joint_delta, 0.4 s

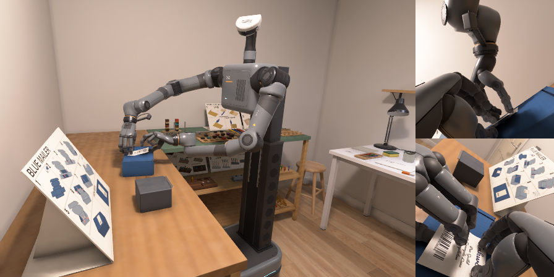R joints 57 54 -68 86 92 -43 -26, 634 -148 93, 0 -1 -100, 49 87 -1, 29, tips 18 24 124, 26 70 125, 6 70 125, -15 70 121. L joints 20 7 -61 73 -79 -51 107, 564 -126 106, 78 -14 -61, -60 11 -79, 29, tips 17 -24 122, 26 -70 124, 6 -70 125, -13 -40 66. Torso joints 751. Base. Camera 864 990 452, -49 -83 -25, -87 50 4

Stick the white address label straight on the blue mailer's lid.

R498490495487497501496505t499499500i501508501m500501500r500500500 L498499500500503502497511t499512502i500500500m500499500r500501501 B500500500
